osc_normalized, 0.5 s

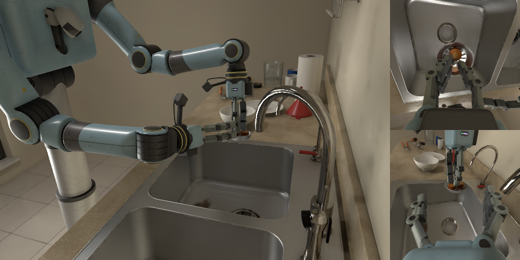R 563 3 355, 34 92 -20, 93 -29 24, 101. L 604 101 320, 8 -21 -97, 3 -98 21, 12. Camera 780 -700 675, -34 85 -40, 94 35 -6

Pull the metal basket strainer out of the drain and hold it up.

[0.126, 0.223, -0.227, 0.071, 0.097, -0.084, -0.94, -0.016, -0.004, -0.012, -0.027, -0.116, -0.509, 0.84]
